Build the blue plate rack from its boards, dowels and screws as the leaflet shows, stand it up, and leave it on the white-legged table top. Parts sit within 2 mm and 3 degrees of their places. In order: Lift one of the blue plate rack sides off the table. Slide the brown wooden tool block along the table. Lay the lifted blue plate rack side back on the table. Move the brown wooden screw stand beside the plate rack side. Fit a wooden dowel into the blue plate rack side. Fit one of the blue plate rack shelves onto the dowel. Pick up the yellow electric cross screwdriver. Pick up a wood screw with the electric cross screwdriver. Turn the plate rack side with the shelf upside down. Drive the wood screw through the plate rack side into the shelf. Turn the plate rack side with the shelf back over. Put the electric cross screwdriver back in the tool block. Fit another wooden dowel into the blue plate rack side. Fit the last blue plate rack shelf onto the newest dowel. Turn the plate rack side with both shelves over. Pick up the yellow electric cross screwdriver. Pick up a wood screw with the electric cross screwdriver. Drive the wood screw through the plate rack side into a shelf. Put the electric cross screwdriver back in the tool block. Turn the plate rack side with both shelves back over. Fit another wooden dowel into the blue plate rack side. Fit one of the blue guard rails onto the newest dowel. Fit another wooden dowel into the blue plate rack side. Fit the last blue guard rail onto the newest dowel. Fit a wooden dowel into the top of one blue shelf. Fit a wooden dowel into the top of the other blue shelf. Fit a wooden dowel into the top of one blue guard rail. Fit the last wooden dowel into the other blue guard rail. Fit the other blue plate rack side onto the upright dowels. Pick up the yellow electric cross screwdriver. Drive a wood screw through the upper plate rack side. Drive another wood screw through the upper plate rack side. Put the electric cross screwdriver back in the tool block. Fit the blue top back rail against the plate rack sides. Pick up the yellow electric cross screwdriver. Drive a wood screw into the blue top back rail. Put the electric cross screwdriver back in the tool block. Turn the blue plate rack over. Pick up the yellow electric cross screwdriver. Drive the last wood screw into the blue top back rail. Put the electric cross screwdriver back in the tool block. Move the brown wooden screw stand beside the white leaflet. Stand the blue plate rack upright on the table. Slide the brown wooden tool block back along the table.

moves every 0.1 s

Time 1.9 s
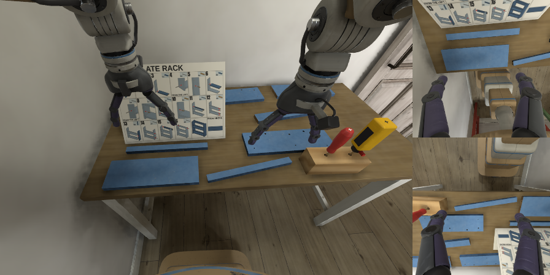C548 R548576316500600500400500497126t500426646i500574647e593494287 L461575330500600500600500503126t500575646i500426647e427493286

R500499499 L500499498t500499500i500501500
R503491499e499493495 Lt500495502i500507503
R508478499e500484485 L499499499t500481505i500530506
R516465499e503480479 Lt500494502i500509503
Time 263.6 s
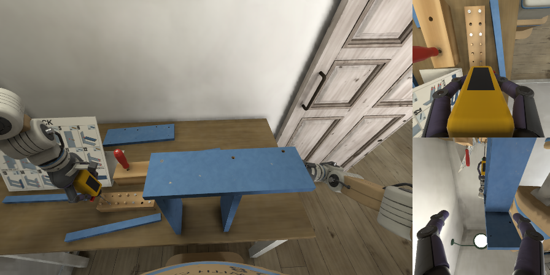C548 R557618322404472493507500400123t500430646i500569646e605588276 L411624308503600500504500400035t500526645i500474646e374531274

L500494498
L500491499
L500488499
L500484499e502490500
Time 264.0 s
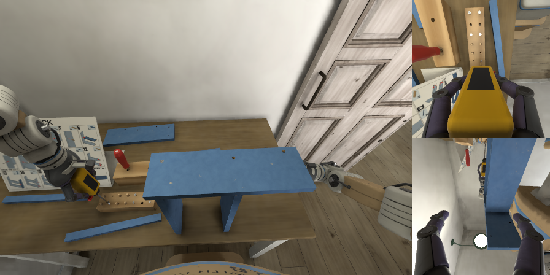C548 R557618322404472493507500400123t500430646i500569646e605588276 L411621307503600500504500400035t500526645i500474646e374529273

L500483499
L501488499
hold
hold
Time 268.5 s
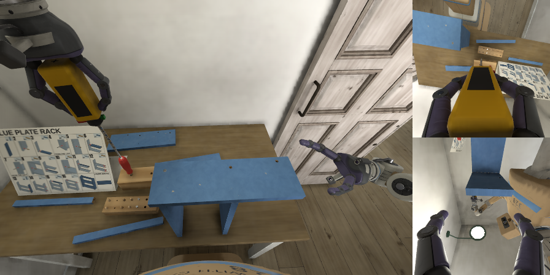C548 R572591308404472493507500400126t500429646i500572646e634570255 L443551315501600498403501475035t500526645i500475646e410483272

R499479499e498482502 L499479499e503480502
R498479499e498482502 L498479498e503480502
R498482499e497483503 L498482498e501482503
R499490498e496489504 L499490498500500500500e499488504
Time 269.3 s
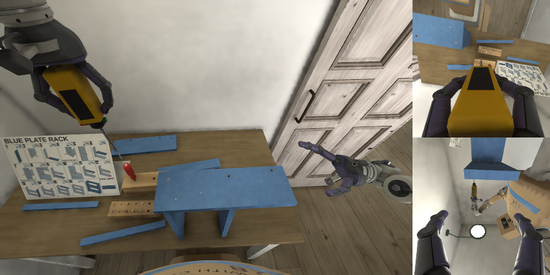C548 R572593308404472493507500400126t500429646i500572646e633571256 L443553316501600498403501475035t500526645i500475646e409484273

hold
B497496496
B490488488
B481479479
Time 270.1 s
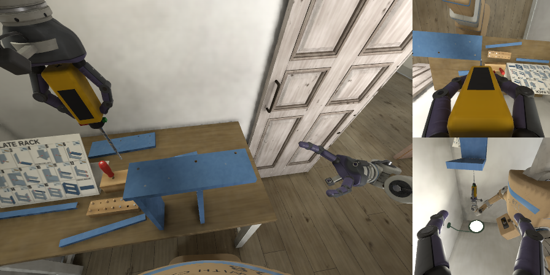C548 R572593308404472493507500400126t500429646i500572646e630571259 L443552316501600499403500475035t500526645i500474646e406484274

B494491490
R492497503 B501487485
B505475473
B506466465
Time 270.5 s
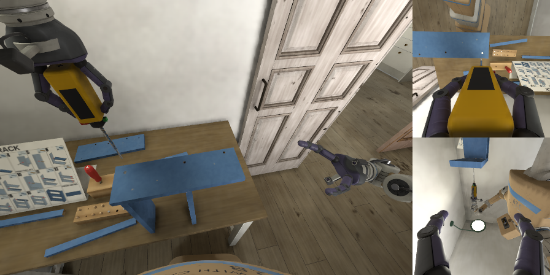C548 R573593309404473494507499400126t500429646i500572646e634571257 L444554316502600498403501474035t500526645i500475646e410484271

B506468467
B505480479
hold
hold
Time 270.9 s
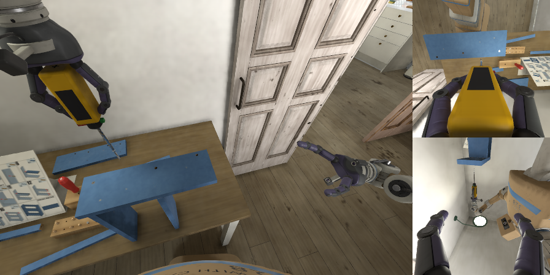C548 R570594308404471494507500400126t500429646i500572646e629570255 L441552315500600498403500475035t500526645i500474646e404484272

hold
hold
hold
hold
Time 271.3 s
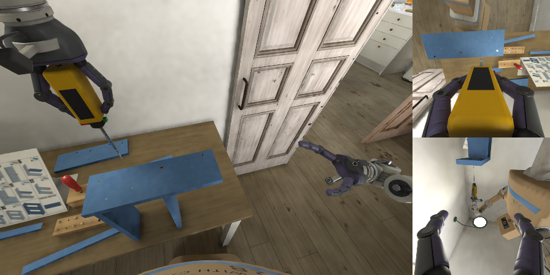C548 R572593308404472494507500400126t500429646i500572646e633571256 L443553316501600498403501475035t500526645i500475646e409484273

hold
hold
hold
R496499497 L499496498
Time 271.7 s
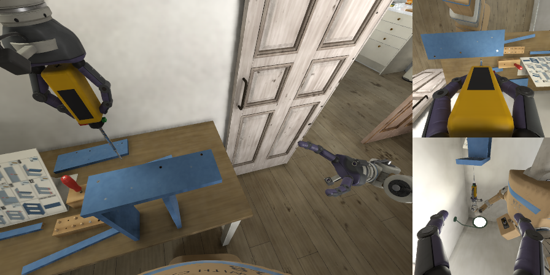C548 R572593308404472493507500400126t500429646i500572646e633571256 L443553315501600498403501474035t500526645i500475646e409484273

R489503489500499498500 L506485499e516490495
R478508480501499495500 L511474499e528481487
R465513476502498493500 L519466498e541478482
R455517475502497491500 L526466498e549481481
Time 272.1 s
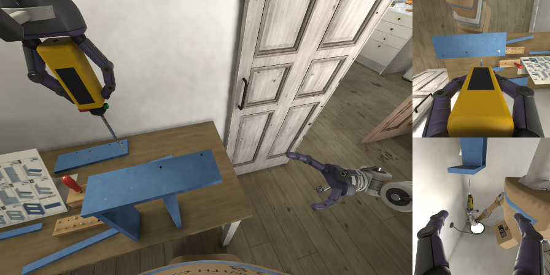C548 R560598300403479491509501400126t500429646i500572646e635567256 L450542316501600498403501474035t500526645i500475646e419477268

R449519481502497489500 L530487499e534492494
R447519488502497488500 L531514499e512506511
R444520496502497488500 L525533500e496515522
R445520503502497488500 L518540499e491518525
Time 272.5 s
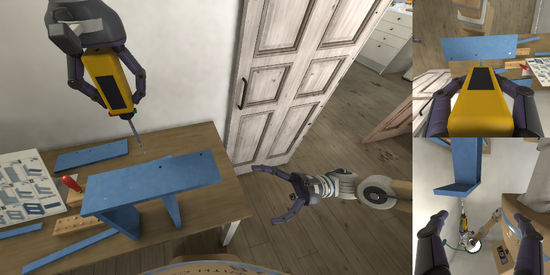C548 R537608297401494486514501401126t500429646i500572646e631566265 L462549316500600498403500475035t500526645i500475646e427478270

R446519508502497488500 L514538498e491517523
R447519511502497488500 L511530496e494515518
R447519513502497488500 L506516496e497509510
R448519515502497488500
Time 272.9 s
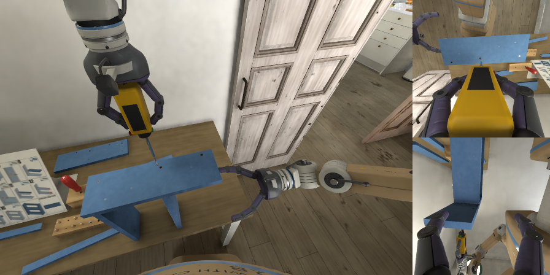C548 R515617302402510481519501402126t500429646i500572646e619571279 L466560315501600498403500475035t500526645i500475646e424483277

R448518516502498489500
R447518517503498489500
R447518516503498489500
R448519513502498489500
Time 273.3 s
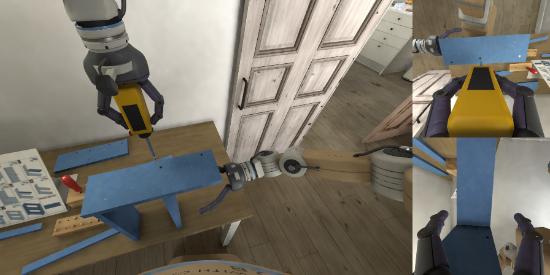C548 R493626309406525477524501403126t500429646i500572646e599574291 L466560315501600498403501475035t500526645i500475646e424483277

R454517508502498490500
R464512503502499492500
R480505500501500495500
R494501499
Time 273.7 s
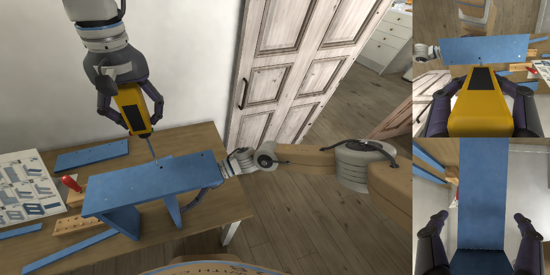C548 R480631311409534475526500403126t500429646i500572646e584575296 L466560315501600498403501475035t500526645i500475646e425483276

hold
hold
hold
hold
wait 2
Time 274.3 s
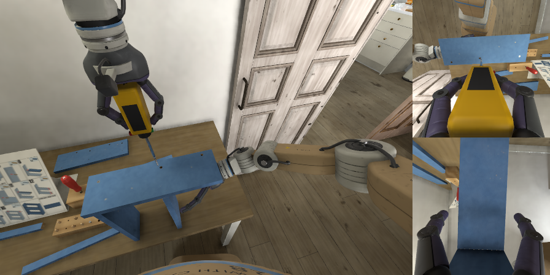C548 R480631311409534476526500403126t500429646i500572646e583575297 L466560315501600498403501475035t500526645i500475646e424483277

hold
R493502496
R486506494500499500500
R484506494
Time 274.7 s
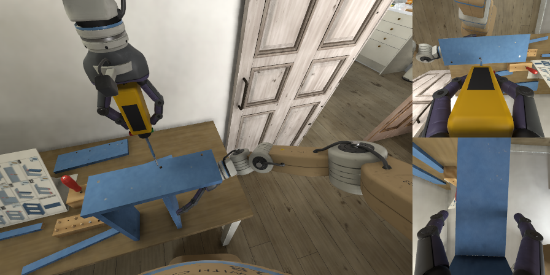C548 R476633310409534475527500404126t500429646i500572646e580576296 L466560315501600498403501475035t500526645i500475646e424483277

R486505494
R488504494
R491503496
R495501497
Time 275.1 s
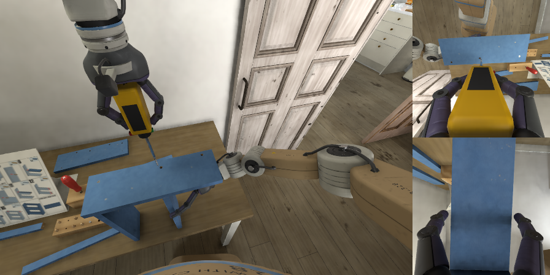C548 R472635308409534475527500404126t500429646i500572646e575578296 L466560315501600498403501475035t500526645i500475646e425483277

hold
hold
R500498499
Rt500506500i500494500
hold
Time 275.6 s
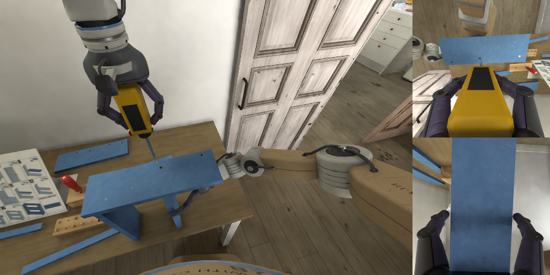C548 R471635308409534475527500404119t500432646i500568646e574578296 L466560315501600498403501475035t500526645i500475646e424483277

Rt500505500i500494500
Rt500503500i500494500
Ri500494500
Rt500502500i500494500
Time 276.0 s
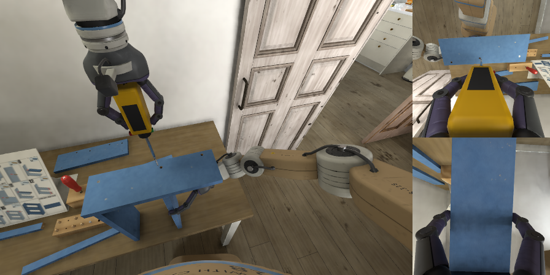C548 R471635308409534475527500404109t500437646i500562646e574578296 L466560315501600498403501475035t500526645i500475646e424483277

Rt500503500i500500501
Rt500503500
Rt500506502i500486502
Rt500522502i500459499
Rt500539499i500437489
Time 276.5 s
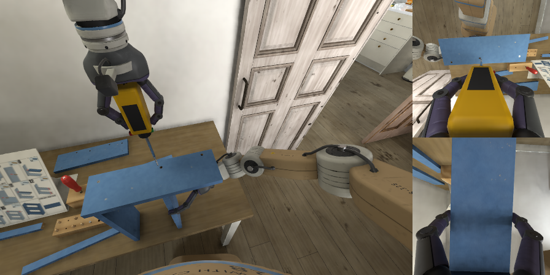C548 R471635308410534475527500404104t500439647i500560647e574578296 L466560315501600498403501475035t500526645i500475646e424483277

Rt500545496i500432484
Rt500545495i500433483
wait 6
R501499498
hold
hold
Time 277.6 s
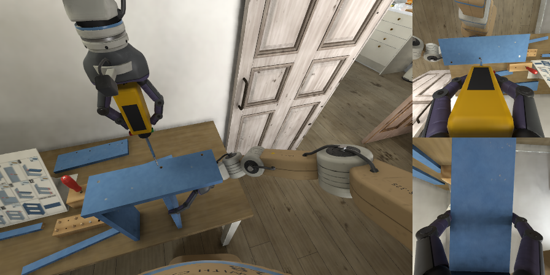C548 R471635308409534475527500404102t500440646i500559647e575578296 L466560315501600498403501475035t500526645i500475646e424483277

L502499498
L504501498
L505502498
L504501498
